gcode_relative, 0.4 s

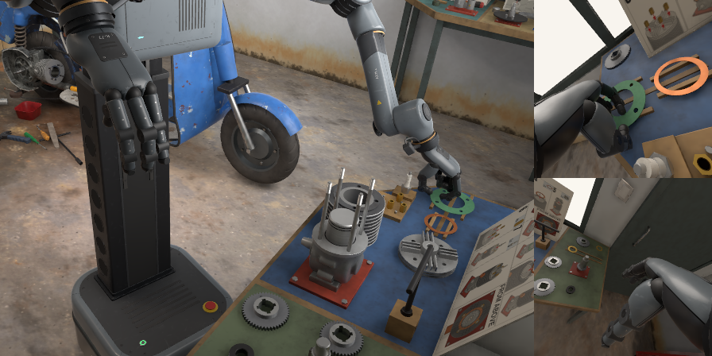R 539 -318 401, 0 0 -100, 100 0 0, 96, tips 17 -13 122, 29 106 123, 6 107 125, -18 107 121. L 569 491 6, 0 0 -100, -83 -56 0, 7, tips 17 -28 108, 25 -61 108, 6 -44 69, -13 -40 62. Base. Camera 1099 -603 755, -61 58 -55, 64 76 9

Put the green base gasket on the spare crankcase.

T2 G91 G1 X-0.1 Y0.0 Z14.8 A0.0 B0.0 C0.0 S0.0
T2 M100 (middle) 0.0 0.0 -2.4
T2 M100 (ring) -0.1 -1.0 -2.3
